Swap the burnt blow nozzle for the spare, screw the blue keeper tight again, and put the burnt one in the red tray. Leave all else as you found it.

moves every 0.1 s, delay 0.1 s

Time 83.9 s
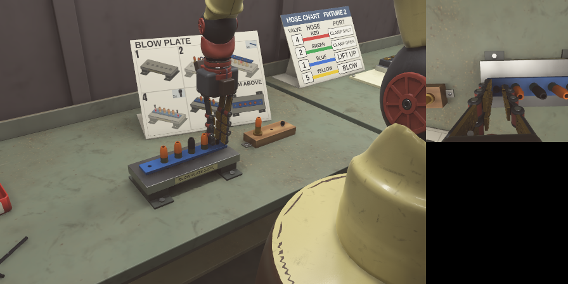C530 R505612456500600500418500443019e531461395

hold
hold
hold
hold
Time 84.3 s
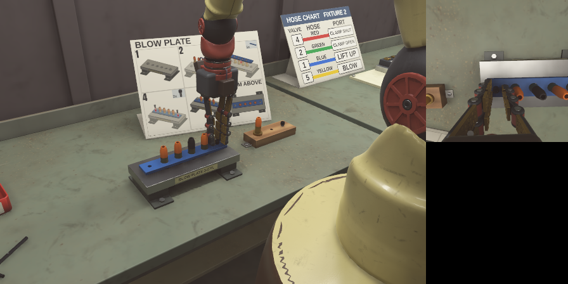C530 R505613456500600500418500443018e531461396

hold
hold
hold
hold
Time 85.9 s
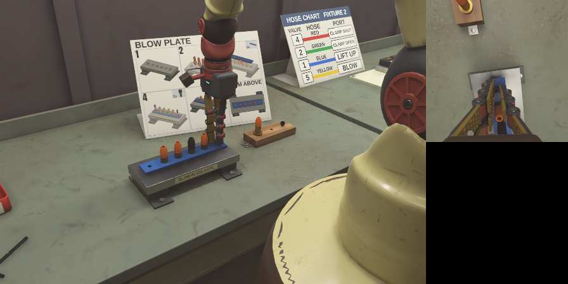C530 R505613456500600500565500424009e531461395

R500497499500440500500
R499497499500440500500
R499497498500440499500
R499497498500440499500
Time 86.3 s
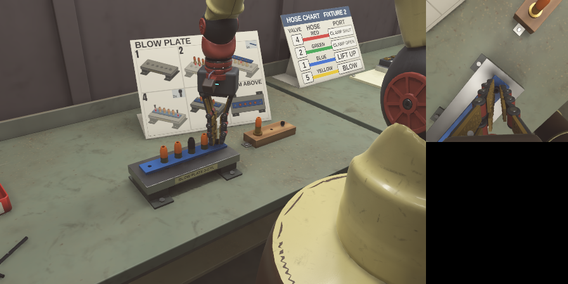C530 R506612457500600500600500497009e531461395

R499497498500440500500
R499497498500440500500
R499497498500440500500
R499497498500440499500
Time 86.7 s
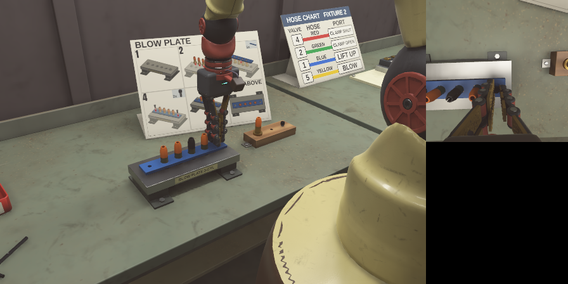C530 R505612457500600500569500572009e531461395

R499498498500440499500
R499498498500440500500
R499498497500440500500
R499498497500440500500
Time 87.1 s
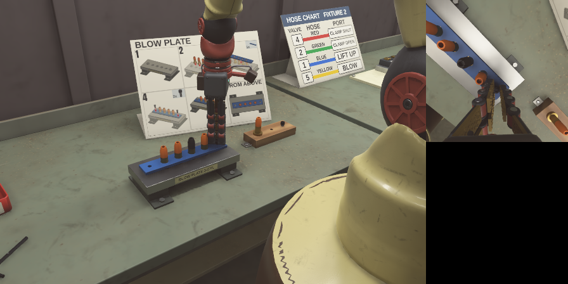C530 R505612457500600500493500600009e531461395

R499498497500440499500
R500498497500440499500
R500498497499440500500
R500498497499440500500
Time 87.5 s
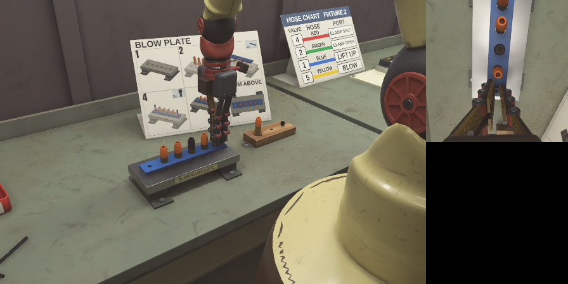C530 R505612457500600501421500561009e531461395

R500498497500440500500
R500498497500444500500
R500498497500463500500
hold
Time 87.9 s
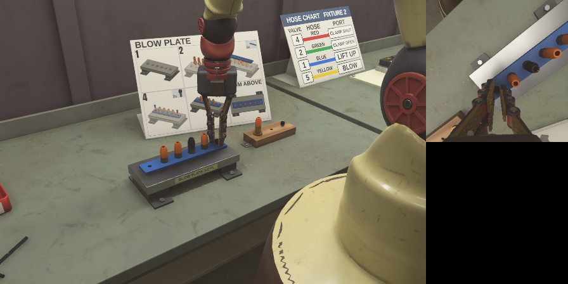C530 R505612457500600500401500487009e531461395

R500498498500497500500
hold
R500498498500500500514
R500498498500500500510
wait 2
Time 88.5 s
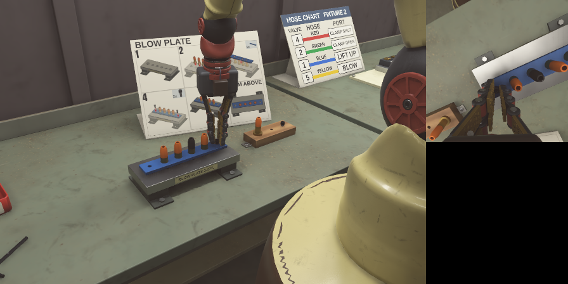C530 R505612456500600500402500481009e531461395

hold
hold
hold
hold
